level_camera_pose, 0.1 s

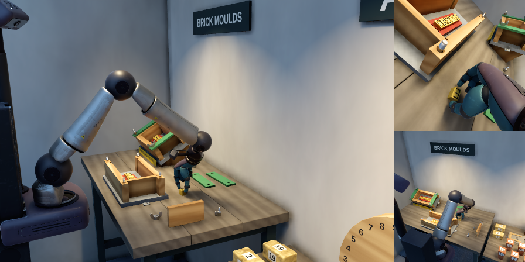R -67 545 1418, 0 100 0, -56 0 83, 22, tips 15 21 124, 15 73 125, 6 44 74, -10 40 66, -21 39 59. Base. Camera 575, 0 22 98, 100 2 0
R483636604500600500444500583022t500500500i500500500m500500500r500500500l500500500 B500500500

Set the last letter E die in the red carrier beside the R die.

R483638604500600500444500583015t500503500i500497500m499500500r500501500l501500500
